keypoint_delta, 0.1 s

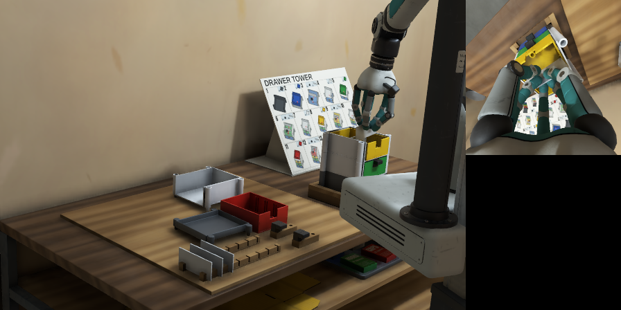R 372 431 1832, -10 99 7, -74 -12 66, 15, tips 0 -21 146, 12 -3 147, 7 11 149, -7 11 149, -9 -4 146. Base. Camera 1447, 1 28 96, 100 -5 0

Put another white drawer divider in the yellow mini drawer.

R502502501483498506504501487t500500500i497506498m496492496r503494497l505507496 B500500500
